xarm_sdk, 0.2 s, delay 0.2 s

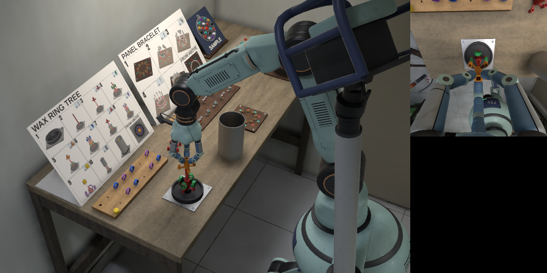R 411 31 158, 1 0 -100, -60 -80 0, 11, tips 0 -14 146, 12 6 146, -12 6 146. Base. Camera -63 1022 1186, 29 -70 -65, -92 -39 1
arm.set_servo_cartesian([410.6, 31.0, 158.0, -179.9, -0.4, -36.9])
arm.set_gripper_position(67)
arm.move_thumb(0.0, -13.8, 145.8)
arm.move_index(11.9, 6.2, 146.1)
arm.move_middle(-11.9, 6.3, 145.8)
base.move(0.0, 0.0, 0.0)

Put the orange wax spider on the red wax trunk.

arm.set_servo_cartesian([408.8, 30.5, 112.7, -179.7, -1.1, -36.9])
arm.set_gripper_position(0)
arm.move_thumb(0.0, -4.7, 140.8)
arm.move_index(-0.4, -1.4, 139.1)
arm.move_middle(0.9, -0.6, 138.5)
